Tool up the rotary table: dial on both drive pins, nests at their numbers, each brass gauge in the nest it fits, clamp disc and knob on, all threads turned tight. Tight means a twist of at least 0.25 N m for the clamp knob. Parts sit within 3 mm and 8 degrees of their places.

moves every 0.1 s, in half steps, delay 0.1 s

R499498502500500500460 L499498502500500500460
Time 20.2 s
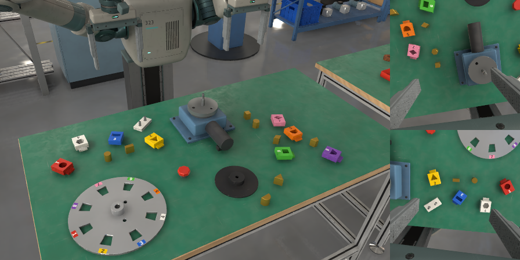C538 R440635505500600500409500459128e357583517 L544633539500600500409500459128e598581602

R503506495500502500460 L491506502500500500460
R507516481500504500460 L477516502500500500460
R515536459500506500466 L452538500500500500460
R524558432500510500500 L426560499500498500460
R533578409500514500500e542528458 L402580496500498500471e465504437
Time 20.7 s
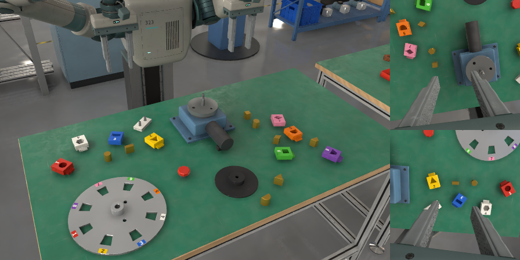C538 R442639501500600500408500461058e359584515 L539637539500600500409500458047e597581600

R539590394500516500500e550532453 L388592495e454504425
R541596387498518499500e557536451 L379598495e444506415
R541598385498518499500e562542448 L376600498499498502500e437514409
R542598383498518499500e565546449 L376600498e428518404
R544600383496518499500e571548451 L376600498499498502500e421522402
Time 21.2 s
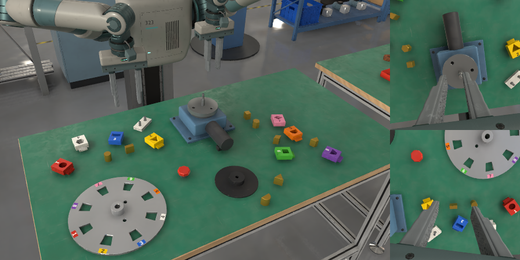C538 R450658478500600502404500472058e369591506 L515657537501600500410501457028e587582585

R544600383496518499500e577552452 L377602496e413526400
R544600383496518499500e581556453 L375602496499498502500e404532402
R544598383496520499500e589560455 L375602495e397538404
R544598381496520499500e594566457 L377602496e392544407
R546598384496518499500e602572459 L377600496498498501500
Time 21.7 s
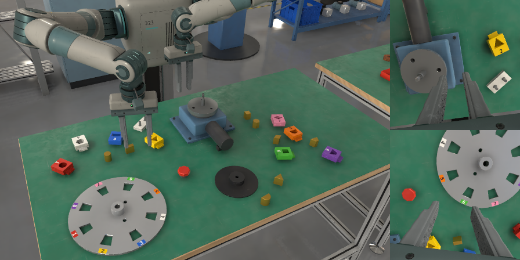C538 R459680453500600501401500485058e384602496 L489679535501600501410501456028e568587564

R546598384496518499500e609580463 L379600497
R542596391496516499500e612582470 L385600496
R537594400496516499500 L395596497499498502500
R529582423496512499500 L418586499
R522568448496508499500 L442570499
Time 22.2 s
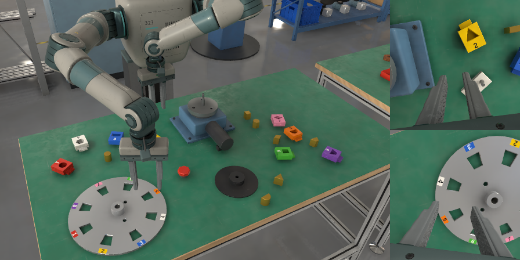C538 R467700429500600502400500498058e406617489 L465700534501600501411501455028e543597548

R514544473 L469546498
R507522489
R504506499498502501500 L496508501498500501500
R501500502
hold
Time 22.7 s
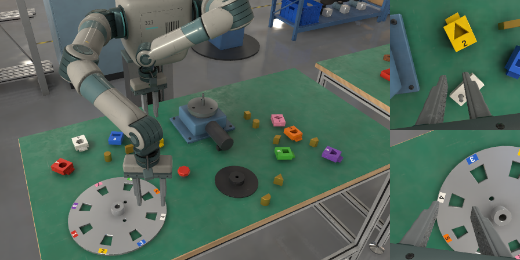C538 R470708424500600501400500501058e414625488 L459708534500600500411500455028e535604543

hold
L501498502
hold
R500494506 L503496505
hold
R500494506
hold
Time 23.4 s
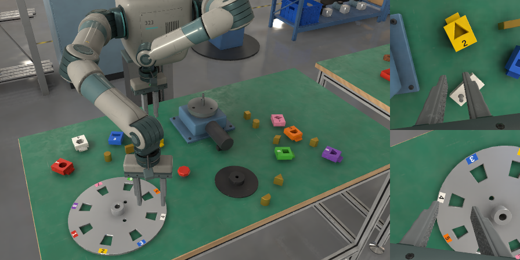C538 R470708424500600500400500501058e414625488 L459708534500600500411500455028e535604543

hold
hold
B499501496
B495503483
B491505466
B488506457
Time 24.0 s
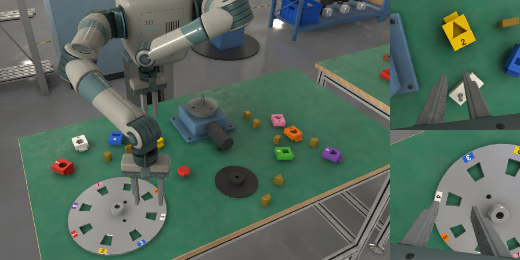C538 R466708425499600501400499503058e411625490 L458708535500600500410500457028e533604543

B489506461
B493504475
hold
hold
hold
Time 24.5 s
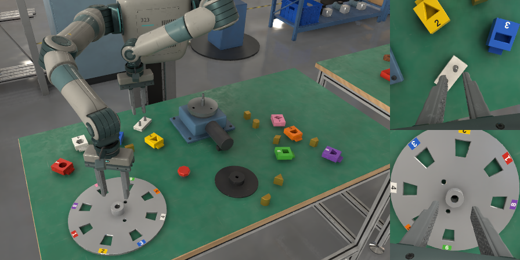C538 R442707431500600500401500514058e396625500 L446708541500600500406500467028e523604540

hold
L497496508
hold
hold
hold
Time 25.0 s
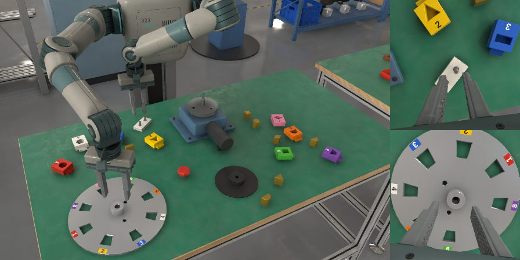C538 R443708430500600500401500514058e396625500 L447708540500600500406500467028e523603539

hold
hold
hold
L500512502
L500526502
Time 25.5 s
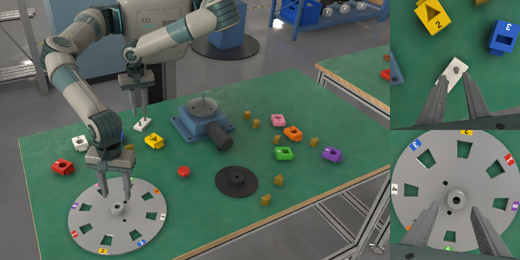C538 R443708430500600500401500514058e396625500 L447708540500600500406500467028e523603539

L498546500
L496556499
L498554500
L500544502
L499526504
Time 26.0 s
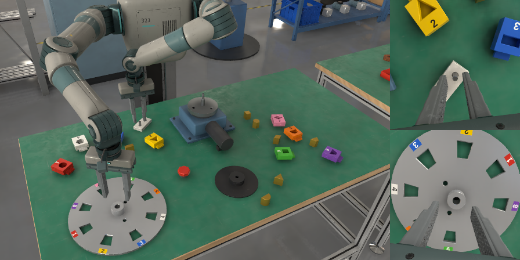C538 R443708430500600500401500514058e396625500 L446718540500600500406500467028e521610537

L501512504500498500472
hold
hold
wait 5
L502496502
L502480502
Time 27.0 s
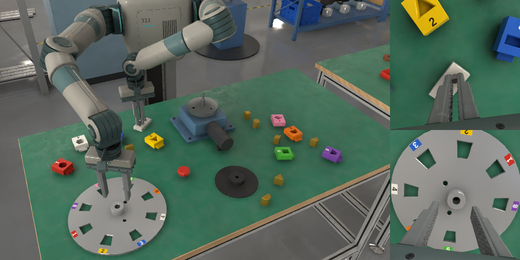C538 R443708430500600500401500514058e396625500 L446720540500600500406500466009e520612537

L502458502
L514426502e522450515
L532402504e545436522
L566392505500496500500e583428531
L600396507500494500500e614434539
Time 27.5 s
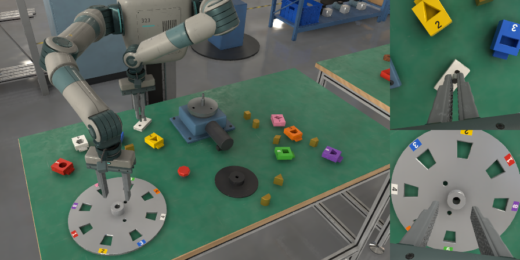C538 R443708430500600500401500514058e396625500 L448710540500600500406500466009e524605539

L626406509500492500500e637440548
L638414508500490500500e646452558
L644418509502490498500e648458568
L646420509502490498500e647464578
L642428511502490498500e640472583
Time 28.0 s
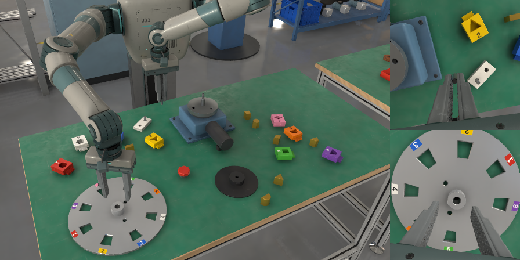C538 R443708430500600500401500514058e396625500 L473691541499600499408499461009e551592550

L634440512500492498500e630482584
L612472509500492498500e604500566
L584508507
L550544503
L524568501
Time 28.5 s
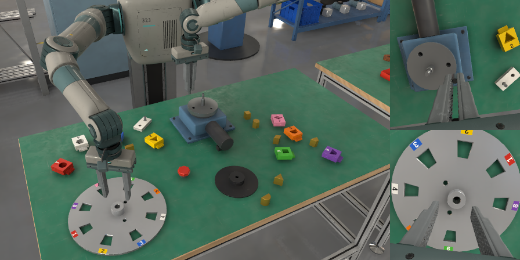C538 R443708430500600500401500514058e396625500 L498681542499600500411499455009e576588566

L506572501
L502562502e497536477
L499540504
hold
hold
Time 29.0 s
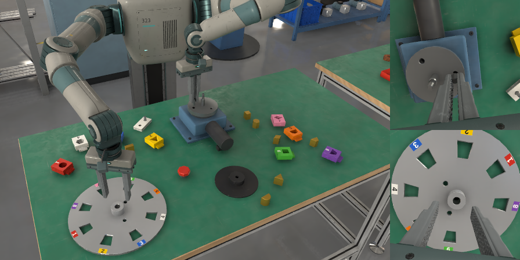C538 R443708430500600500401500514058e396625500 L501694542500600500411500455009e578596562

hold
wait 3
L498500502
hold
hold
L500498502
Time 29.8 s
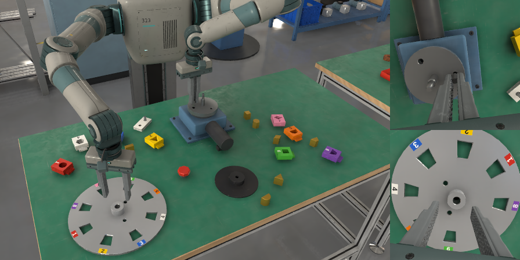C538 R443708430500600500401500514058e396625500 L501695542500600500411500455009e577596562

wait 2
L502500502
L502504502
L502508502
L500510502
L500510502
L500510502
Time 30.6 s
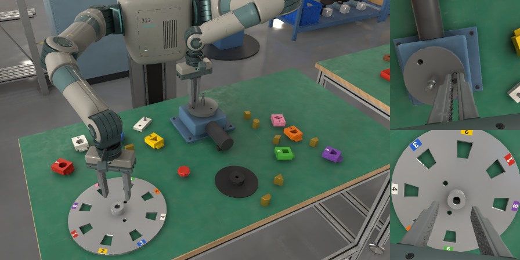C538 R443708430500600500401500514058e396625500 L501696542500600500411500455009e577597561

L500510502
L502512502
L502512502
L500512502
L500512502
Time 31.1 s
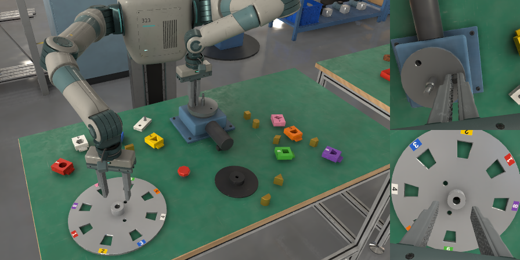C538 R443708430500600500401500514058e396625500 L501699542500600500411500455009e577599560

L500512502
L500510502
hold
hold
hold
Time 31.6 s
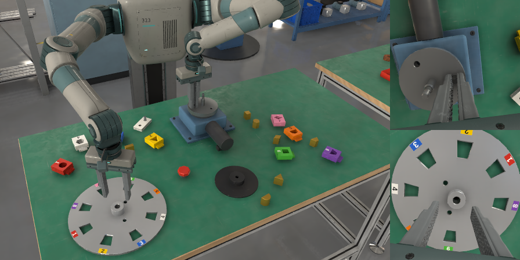C538 R443708430500600500401500514058e396625500 L501700542500600500411500455009e577600560

L500502502502500502512
L500498502
hold
L499492504
L499478504
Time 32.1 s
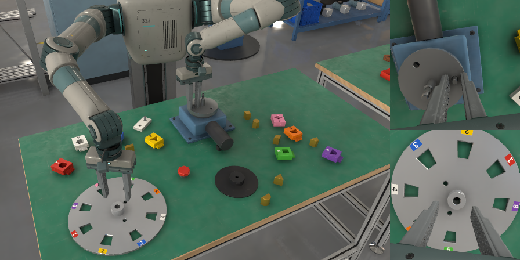C538 R443708430500600500401500514058e396625500 L501701542499600501411500455021e578601560

L499458504
L500430502e505458523
L497414504e502448529
L479422505
L454450510500502500500
